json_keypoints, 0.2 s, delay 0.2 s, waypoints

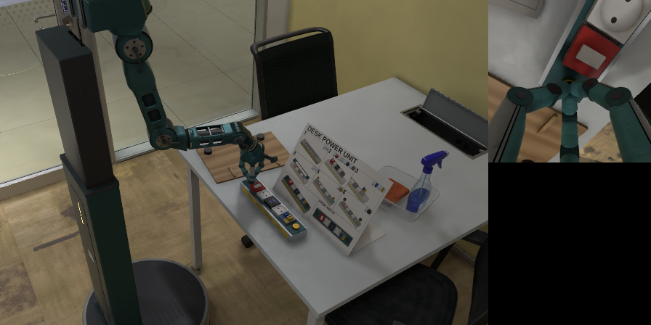R 455 -96 65, 0 0 -100, -100 5 0, 1, tips 0 -8 152, 8 5 152, -8 5 152. Base. Camera -441 -1307 1323, 45 64 -62, 83 -56 2
{"arm": {"points": [454.9, -95.9, 185.5, 466.1, -96.5, 65.5, 444.8, -95.4, 65.4], "thumb": [0.0, -8.4, 151.7], "index": [8.1, 4.7, 151.7], "middle": [-7.9, 4.5, 151.7]}, "base": [0.0, 0.0, 0.000]}

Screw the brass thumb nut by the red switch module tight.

{"arm": {"points": [453.9, -95.9, 187.2, 467.6, -96.2, 67.3, 441.3, -94.2, 67.2], "thumb": [0.0, -10.8, 153.3], "index": [9.9, 6.0, 151.9], "middle": [-9.6, 5.4, 152.9]}}
